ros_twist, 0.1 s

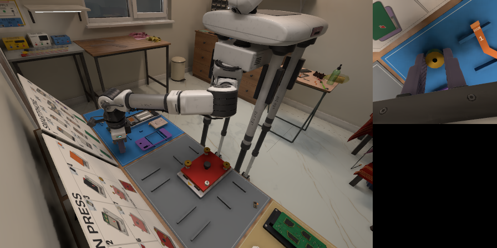R 761 -91 22, 0 0 -100, -35 -94 0, 25. Base. Camera 940 442 556, -57 -55 -61, -73 68 7

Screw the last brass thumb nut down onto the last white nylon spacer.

twist: {linear: {x: -0.026, y: 0.080, z: 0.175}, angular: {x: 0.00, y: 0.00, z: 0.00}}
gripper: {position: 0.019}
cmd_vel: {linear: {x: 0.000, y: 0.000}, angular: {z: 0.00}}
